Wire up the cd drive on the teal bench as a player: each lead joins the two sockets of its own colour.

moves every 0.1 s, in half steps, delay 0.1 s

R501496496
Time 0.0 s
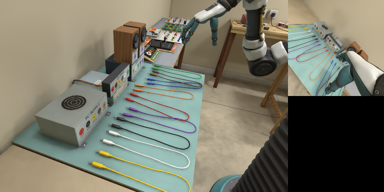C536 R557557416500600500400500499096t515488623i521606624m504606625r487607622l472604602e627573416

Rm500498500
Ri498500500m500481499r500489501l500498501
Ri496500500m500456485r500458494l502476507
Ri495500500m502446462r502437467l506446496
Rm502461457r503451448l507440468
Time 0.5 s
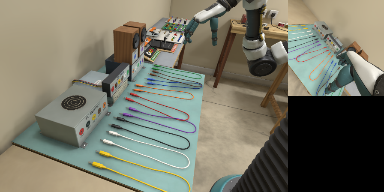C536 R557557415500600500400500500085t515488623i518605624m504571616r487575619l473588608e626573415

Ri498500500m502484470l505463455
Rl501490466
Rm500499494
Rt500501500i500499500m500500496r500501495l500501494
Rt500512501i500489501m500500497
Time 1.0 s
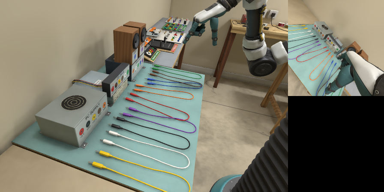C536 R557557415500600500400500500072t515488623i515605624m506544576r490539570l478538562e626573415

Rt500515501i500487501
Rt500514501i500485501
Rt500513500i500486500
Rt500513500i500487500
Rt500513500i500488500
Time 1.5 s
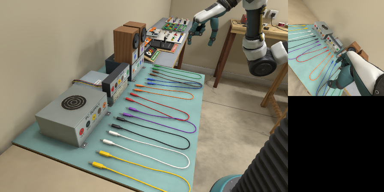C536 R557557415500600500400500500041t515508624i515584625m506544574r490540566l479539560e626573415

Rt500511500i500488500
Rt500509500i500488500
Rt500509500i500489500
Rt500509500i500495500
Rt500500499
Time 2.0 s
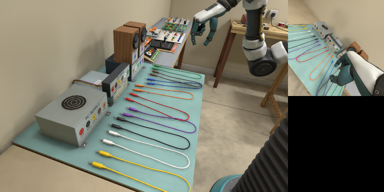C536 R557557415500600500400500500015t515524625i516566626m506544574r490540566l479539560e626573415

Rt501512497i502486496m500500498r500500498l500501499
Rt500503500i500498500m501500500r499500500l500501500
Rt501512498i501490497m500500499r500500499l500500499
Rt499498501i498506501m500500501r500500501l501500500
Ri499505501
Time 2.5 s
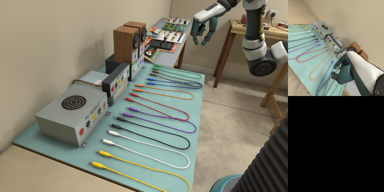C536 R557557415500600500400500500000t516535623i517556623m506544573r490540565l478539559e626573415

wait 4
R503496497
hold
hold
hold
B501500504
B504501517
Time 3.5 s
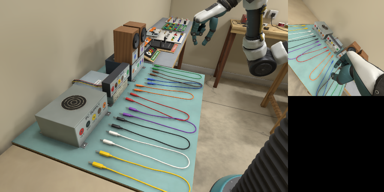C536 R558557415500600500400500500008t515530624i516563625m506544574r490540566l479539559e626573416

R501496496 B509503535
B513504550
B515505557
R495498496500500500500 B515505555
B512504545
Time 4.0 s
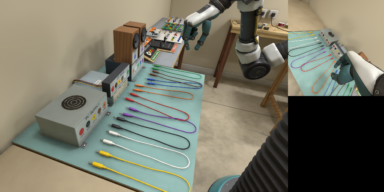C536 R544556397500600500401500486008t515530624i516563625m506544574r490540566l479539559e612573406

B507502528
hold
hold
hold
hold
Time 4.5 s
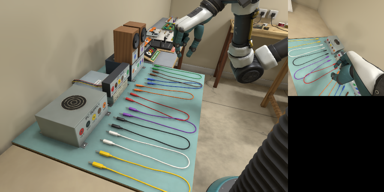C536 R537556383500600499403499477008t515530624i516563625m506544574r490540566l479539559e604573400

hold
hold
hold
hold
hold
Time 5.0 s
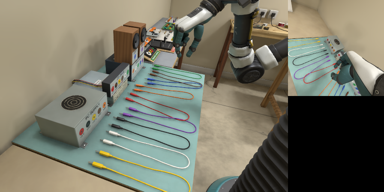C536 R536556383500600499403500477008t515530624i516563625m506544574r490540566l479539559e603573399

R503500499
R501512498e501514509
R501524498e499528510
R503526497e497530509
R503508499e497516509
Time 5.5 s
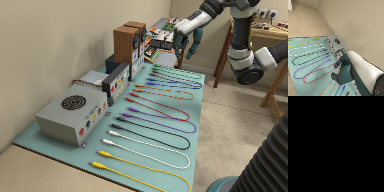C536 R536560384500600499403500477008t515530624i516563625m506544574r490540566l479539559e604576400

hold
hold
hold
hold
hold
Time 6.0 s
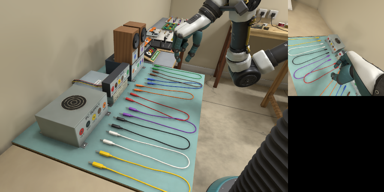C536 R536561384499600499403499478008t515530624i516563625m506544574r490540566l479539559e603578400

R501500498
R497502501501498503500
R492508506503496505500
R487516513504496506500
R483522520508494507500
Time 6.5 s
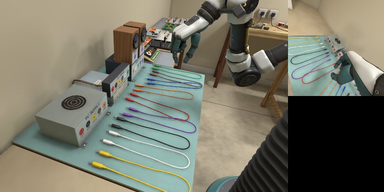C536 R535563385498600500403498476008t515530624i516563625m506544574r490540566l479539559e604578402

R478528528511492510500
R474534534513490513500
R472540539514488515500
R470542545515486518500
R472544552519486519500
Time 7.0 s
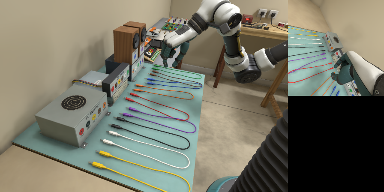C536 R527572394487599510406491467008t515530624i516563625m506544574r490540566l479539559e611580411

R473546556523484518500
R476546559525482521500
R479544565525480521500
R482542566527480521500
R485534565528480522500
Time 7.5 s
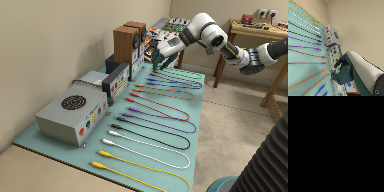C536 R519584411468591526415484450008t515530624i516563625m506544574r490540566l479539559e623578426

R490530562529480520500
R492526561529478520500
R496520558527478520500
R498514550525480519500
R500510544526480517500
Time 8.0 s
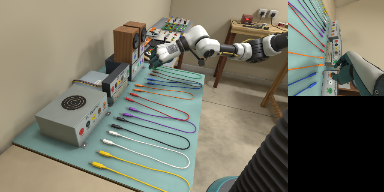C536 R516592428446575539429485431008t515530624i516563625m506544574r490540566l479539559e634571440

R500506538525482515500
R502502532521484513500
R502500526515486511500
R504498520514488509500
R504498514510492508500
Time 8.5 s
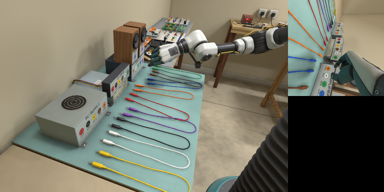C536 R515593436433561542441491420008t515530624i516563625m506544574r490540566l479539559e639563448

R502498507507494504500
hold
hold
hold
R494502487
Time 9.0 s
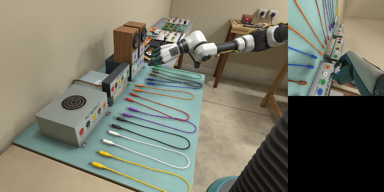C536 R515593439429556542445493417008t515530624i516563625m506544574r490540566l479539559e640561450

R484510473
R472518457
R465522446
R467520447
R475514460
